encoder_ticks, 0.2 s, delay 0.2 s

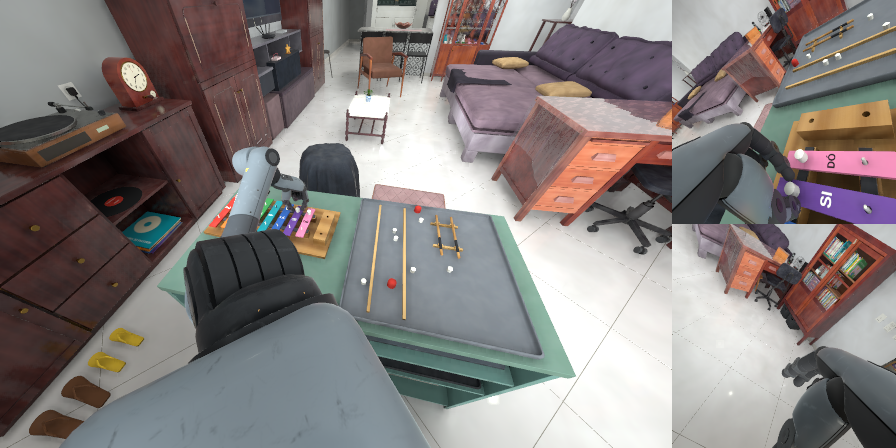R joints -31 69 75 126 94 -99 12, 335 -502 365, 0 0 -100, 100 0 0, 96, tips 17 -13 122, 29 106 123, 6 107 125, -18 107 121. L joints -21 28 62 109 63 -92 -40, 242 647 61, 0 -1 -100, -100 0 0, 7, tips 17 -30 123, 25 -63 125, 6 -44 70, -13 -41 63. Torso joints 601. Base. Head 62 46. Camera 88 71 577, 33 61 -72, 88 -47 0
1696,2830,2900,3485,3121,925,2179,96,17,-13,122,29,106,123,6,107,125,-18,107,121,1806,2363,2750,3284,2766,1000,1592,7,17,-30,123,25,-63,125,6,-44,70,-13,-41,63,601,0,0,2048,2753,2571

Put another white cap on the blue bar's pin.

1696,2830,2900,3485,3121,925,2179,96,17,-13,122,29,106,124,6,107,125,-18,107,121,1806,2369,2755,3289,2770,993,1599,9,17,-29,123,25,-64,125,6,-44,74,-13,-40,66,601,0,0,2048,2753,2571
